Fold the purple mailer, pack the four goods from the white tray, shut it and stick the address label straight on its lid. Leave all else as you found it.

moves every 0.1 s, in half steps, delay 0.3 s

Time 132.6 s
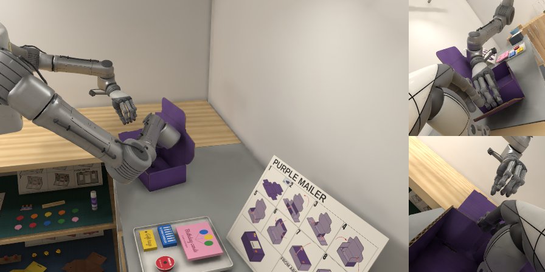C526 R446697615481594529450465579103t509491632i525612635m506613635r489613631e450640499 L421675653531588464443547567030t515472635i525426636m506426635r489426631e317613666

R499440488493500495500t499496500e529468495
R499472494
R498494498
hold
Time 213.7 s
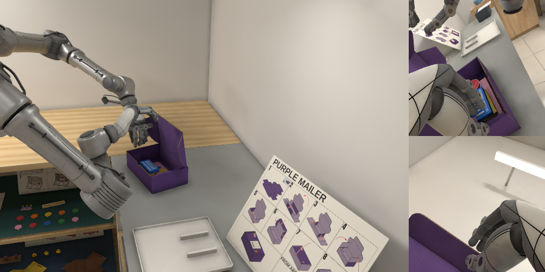C526 R457643578574539555530408525014t516536634i524567636m507567635r488566631e443643462 L437679609505600494445507583021t515469634i525432636m507432635r488431631e348596662

R531474463479480522500t498489500i500511500m500511500r500512500 L496454532495468495500t498511500i500489500m500489500r500489500
R534480470477480521500t498489500i500511500m500511500r500511500e545408447 L498454530497468496500t498511500i500489500m500489500r500489500
R542488483476480519500t498490500i500510500m500509500r500510500e544404465 L498454530497468494500t499507500
R551496496474480517500e543402481 L503454529495468493500t500503500
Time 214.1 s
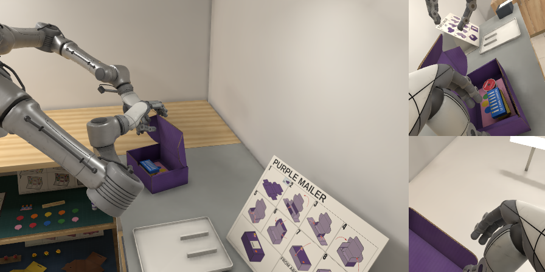C526 R464638569555561557541421546046t514520634i525582636m507583635r488583631e451630447 L437666615509599492430511570052t513484634i525416636m507415635r488415631e340589665

R557504509472480515500 L517456528495468491500
R563508516470482513500 L533460524499468492500
R564512518470482513500 L552462518501468492500
R566512520470480513500 L565462516501468490500
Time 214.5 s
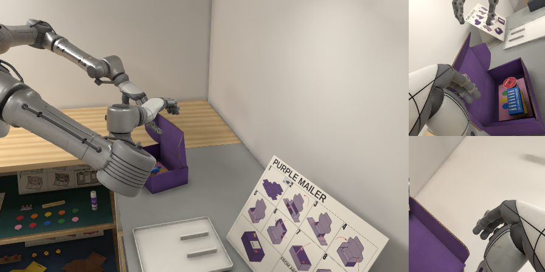C526 R471637566540576552543435563067t512509634i525593636m507593635r488593631e460611439 L438658621514599492417516554069t512492634i525407636m507407635r488406631e331586667

R564512520470480513500e532398548 L569464512501470488500
R560510519472482513500e529396562 L569466510501472488500
R551506514476484511500e521404561 L559472509503476490500
R539504511481488508500 L546478505503480492500
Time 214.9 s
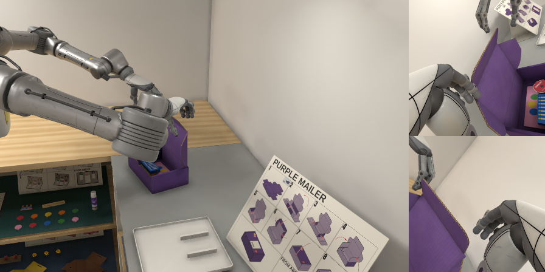C526 R486641571524590537536456582069t512509634i525594636m507593635r488594631e467593443 L450649627522598496408522531069t512492634i525407636m507406635r488406631e332593665

R522500505490494503500 L524486501
L506494497500496498500
hold
hold
